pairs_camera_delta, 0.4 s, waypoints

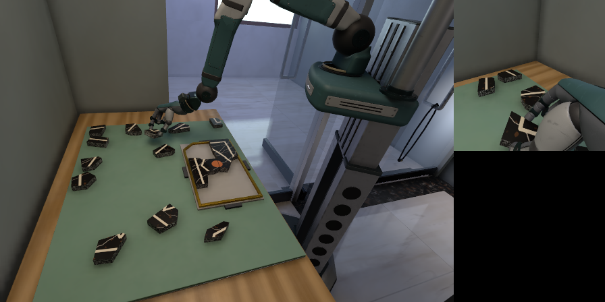R -262 -77 873, -48 88 2, -76 -43 48, 22, tips 15 21 124, 15 70 125, 6 44 63. Base. Camera 515, 11 -82 -56

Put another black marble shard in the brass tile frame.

position x=+118 y=+40 z=-96 rotation rx=+4.2 ry=-9.6 rz=-9.8 grip=-15 thumb thumb_x=+1 thumb_y=+11 thumb_z=-2 index index_x=+1 index_y=-11 index_z=-2 middle middle_x=+0 middle_y=+0 middle_z=+0 | base forward=+0 left=+0 turn_left=+0.0
